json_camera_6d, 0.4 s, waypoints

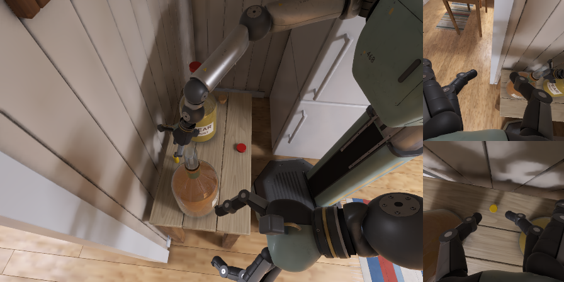R -147 28 890, -37 53 76, -14 -84 52, 43, tips 0 -31 145, 23 102 130, 0 30 147, -23 102 130. L 18 154 354, -82 25 52, 7 -85 53, 60, tips 0 40 145, 23 -102 129, 0 -38 146, -23 -103 129. Base. Camera 888, 0 -53 -85
{"right": {"position": [-0.147, 0.028, 0.890], "rotation": [-0.918, -0.085, -0.387, -0.141, -0.842, 0.520], "gripper": 0.043, "thumb": [0.000, -0.031, 0.145], "index": [0.023, 0.102, 0.130], "middle": [0.000, 0.030, 0.147], "ring": [-0.023, 0.102, 0.130]}, "left": {"position": [0.018, 0.154, 0.354], "rotation": [-0.570, -0.469, -0.674, 0.071, -0.846, 0.528], "gripper": 0.060, "thumb": [0.000, 0.040, 0.145], "index": [0.023, -0.102, 0.129], "middle": [0.000, -0.038, 0.146], "ring": [-0.023, -0.103, 0.129]}, "base": [0.000, 0.000, 0.000]}

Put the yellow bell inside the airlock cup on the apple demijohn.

{"right": {"position": [-0.148, 0.038, 0.904], "rotation": [-0.918, -0.084, -0.388, -0.142, -0.842, 0.520], "gripper": 0.036, "thumb": [0.000, -0.026, 0.144], "index": [0.023, 0.101, 0.131], "middle": [0.000, 0.023, 0.146], "ring": [-0.023, 0.101, 0.131]}, "left": {"position": [0.018, 0.154, 0.354], "rotation": [-0.570, -0.469, -0.674, 0.071, -0.846, 0.529], "gripper": 0.061, "thumb": [0.000, 0.040, 0.145], "index": [0.023, -0.102, 0.129], "middle": [0.000, -0.038, 0.146], "ring": [-0.023, -0.102, 0.129]}, "base": [0.000, 0.000, 0.000]}
